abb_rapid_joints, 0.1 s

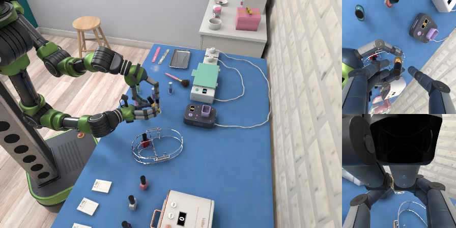R joints 52 -15 124 74 -71 3, 483 -466 913, 92 -39 10, -39 -85 35, 25, tips 0 -23 145, 12 21 146, -12 19 145. L joints -63 44 76 -30 -57 -135, 473 -446 954, 28 -45 -84, 83 -33 45, 38, tips 0 28 146, 12 -28 147, -12 -27 146. Torso joints 473. Camera 199 -1066 1609, 34 57 -74, 86 -51 0
T_ROB_R: MoveAbsJ [52.1,-15.2,123.7,73.6,-71.2,3.2], vmax, fine, tool0;
T_ROB_R: g_MoveTo 25.2;
T_ROB_R: Set_thumb [0.0,-22.5,144.5];
T_ROB_R: Set_index [11.5,20.8,146.2];
T_ROB_R: Set_middle [-11.5,18.6,145.4];
T_ROB_L: MoveAbsJ [-63.4,44.2,75.9,-30.1,-57.0,-134.6], vmax, fine, tool0;
T_ROB_L: g_MoveTo 38.4;
T_ROB_L: Set_thumb [0.0,27.9,145.5];
T_ROB_L: Set_index [11.5,-28.1,146.8];
T_ROB_L: Set_middle [-11.5,-27.0,146.3];
Set_torso [473.1];

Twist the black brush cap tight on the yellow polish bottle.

T_ROB_R: g_MoveTo 10.2;
T_ROB_R: Set_thumb [0.0,2.2,133.9];
T_ROB_R: Set_index [11.5,-1.9,136.6];
T_ROB_R: Set_middle [-11.5,-1.6,138.0];
T_ROB_L: MoveAbsJ [-63.4,43.7,79.7,-29.1,-59.9,-136.5], vmax, fine, tool0;
T_ROB_L: g_MoveTo 37.8;
T_ROB_L: Set_thumb [0.0,27.8,145.6];
T_ROB_L: Set_index [11.5,-27.5,146.9];
T_ROB_L: Set_middle [-11.5,-26.6,146.4];
